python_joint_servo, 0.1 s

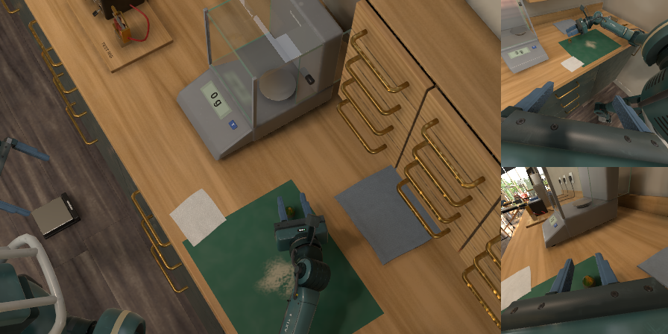R joints -15 60 29 100 -78 46 -40, 497 -468 970, 86 38 -34, 40 -92 -1, 41. L joints 68 33 -26 124 -76 89 -8, 342 48 1147, 5 -81 -59, -99 2 -12, 110. Torso joints 337. Camera -175 -531 2667, 39 9 -91, 23 -97 0
right.servo_j([-0.256, 1.055, 0.514, 1.750, -1.361, 0.798, -0.693])
right.gripper.move(0.041)
left.servo_j([1.179, 0.582, -0.446, 2.162, -1.325, 1.550, -0.148])
left.gripper.move(0.110)
torso.move(0.337)

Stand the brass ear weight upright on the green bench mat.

right.servo_j([-0.014, 1.141, 0.242, 1.679, -1.364, 0.682, -0.629])
right.gripper.move(0.036)
